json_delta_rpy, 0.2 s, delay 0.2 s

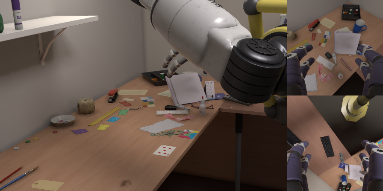R 452 -456 382, 0 0 -100, 6 100 0, 202, tips 29 -117 235, 29 116 235, -29 116 235, -29 -116 235. L 849 -123 216, 67 -5 -74, -14 -99 -5, 176, tips 29 101 235, 29 -101 235, -29 -101 235, -29 101 235. Camera -581 1036 634, 81 -51 -29, -55 -84 -5

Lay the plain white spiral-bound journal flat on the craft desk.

{"left": {"position": {"x": 12.6, "y": -23.4, "z": -25.0}, "rotation": {"roll": 0.4, "pitch": -1.3, "yaw": -0.4}}}
